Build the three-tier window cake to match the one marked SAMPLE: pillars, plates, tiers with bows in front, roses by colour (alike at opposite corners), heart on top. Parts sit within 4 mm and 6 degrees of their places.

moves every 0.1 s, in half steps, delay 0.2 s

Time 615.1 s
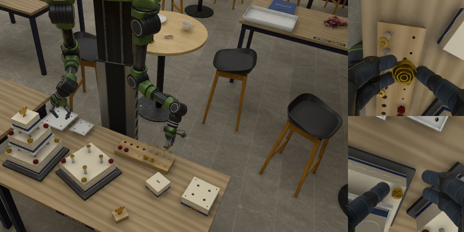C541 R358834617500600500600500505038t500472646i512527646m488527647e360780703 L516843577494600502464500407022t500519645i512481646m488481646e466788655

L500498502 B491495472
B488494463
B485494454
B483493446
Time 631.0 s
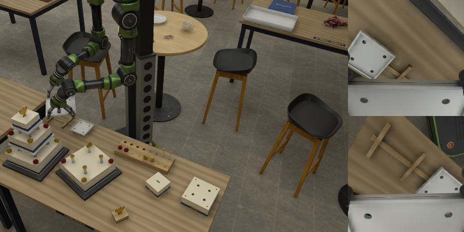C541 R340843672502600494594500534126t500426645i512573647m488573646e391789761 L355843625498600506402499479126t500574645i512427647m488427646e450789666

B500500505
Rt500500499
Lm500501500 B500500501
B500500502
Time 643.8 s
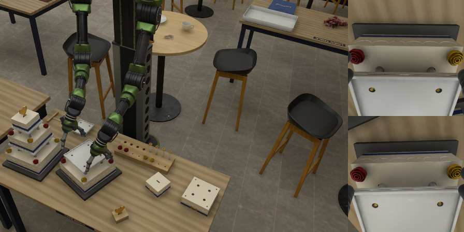C541 R383844578505600496562500579122t500429646i512569647m488569647e383776680 L425845541494600505426499432122t500570646i512431647m488431647e465774633

R553494553498536481500t500504500i500496500m500496500 L543490518491566515500t500496500i500504500m500504500
R562498560498542481500t500504500i500496500m500496500 L550490519490576516500t500496500i500504500m500504500
R568504562497546479500t500503499i500496499m500496499 L552492523487584519500t500496500i500504500m500504500
R572508562499548478500t500503499i500496499m500496499 L553494524486586517500t500496500i500504500m500504500
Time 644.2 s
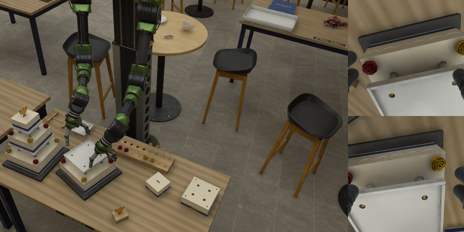C541 R391843585513599493574495567113t500434646i512564647m488564647e384779686 L431844544489599504409491458113t500565646i512436647m488436647e469774633

R572512562499548478500t500504500i500496500m500496500 L551500525484588518500t500496500m500504500
R573512559501548478500t500505500i500495500m500495500 L551502525483588516500t500496500i500503500m500504500
R573516559503546477500t500505500i500494500m500494500 L551506525481588515500t500497500i500503500m500504500
R576518556504546474500t500505500i500495500m500495500 L550506528480588514500t500497500i500504500m500504500
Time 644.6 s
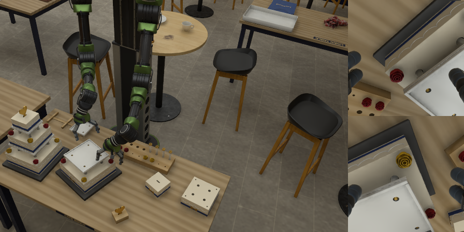C541 R402844594522597487588486546103t500439646i512559647m488559647e386782694 L439844547481598503402481505103t500560646i512440647m488441647e474772629

R578522550503546472500t500505500i500495500m500495500 L548510529478586514500t500496500m500504500
R582526544505544472500t500505500i500494500m500494500 L548512529477586513500i500504500m500504500
R579530534505540472500t500505500 L548512529477586513500t500496500i500504500m500504500
R572532522505534473500t500505500i500494500m500495500 L548514529475586512500t500496500i500504500m500504500
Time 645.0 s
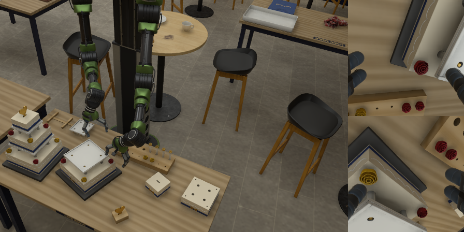C541 R415848602532593482594473522090t500445646i512552646m488552646e388784698 L447846551475597502417478552095t500556646i512444647m488445647e477768623

R559528513503526477500t500505500i500494500m500494500 L546514528475586512500i500504500m500504500
R541524508503518483500t500505500i500494500 L546516529475586512500t500496500i500504500m500504500
R524514504501510488500t500505500i500495500m500495500 L546516528475586512500t500496500i500504500m500504500
Rt500505500i500495500m500495500 L546516529473586512500i500504500m500504500
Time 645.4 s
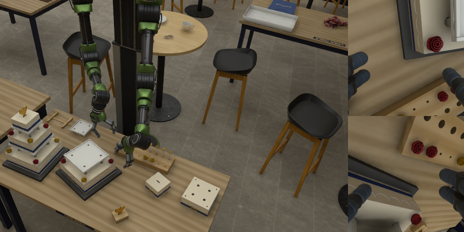C541 R426853604540589478592460506077t500451645i512545646m488546646e389783698 L455849555469595501452483586086t500552646i512448647m488450647e479764619

Rt500505500i500495500m500495500 L546514529474586514500t500496500i500504500m500504500
Rt500505500i500495500m500495500 L546514529475584513500t500496500i500504500m500504500
Rt500505500i500495500m500495500 L547512531476584515500t500496500i500504500m500505500
Rt500505500i500495500m500495500 L549508530477584517500t500496500i500504500m500505500
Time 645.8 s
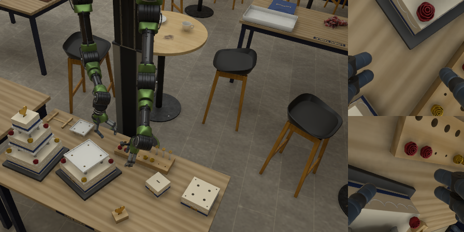C541 R427853604542588477591458504066t500457645i512540646m488540646e389783698 L462852559463593503497495600077t500548646i512453647m488454647e481763618

Rt500505500i500495500m500495500 L549502535478584519500t500496500i500504500m500505500
Rt500505500i500495500m500495500 L550498537478582519500t500496500i500505500m500505500
Rt500505500i500495500m500495500 L549492541476582520500t500496500i500505500m500505500
Rt500505500i500495500m500495500 L551488545474580521500t500496500i500505500m500505500
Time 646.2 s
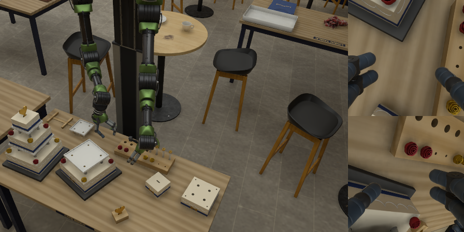C541 R427854604542588477591458504055t500463646i512534646m488535646e389783698 L470853563456589510541510591068t500543646i512458647m488460647e482766621

Rt500505500i500495500m500495500 L552482551473580523500t500495500i500505500m500505500
Rt500505500i500495500m500495500 L551478554471580524500t500495500i500505500m500505500
Rt500505500i500495500m500495500 L551474558470578525500t500495500i500505500m500505500
Rt500505500i500495500m500495500 L551472560469578527500t500495500i500505500m500505500
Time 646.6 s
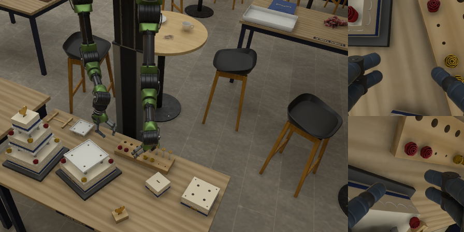C541 R427853604542588477591458504043t500468646i512528646m488529646e389783698 L478851570451586518573529563057t500538646i512463647m488466647e484775632

Rt500505500i500495500m500495500 L550468563467576528500t500495500i500505500m500505500
Rt500505500i500495500m500495500 L553466564465576529500t500494500i500506500m500506500
Rt500505500i500495500m500495500 L552464566464574532500t500494500i500506500m500506500
Rt500505500i500495500m500495500 L551464565462574533500t500494500i500506500m500506500
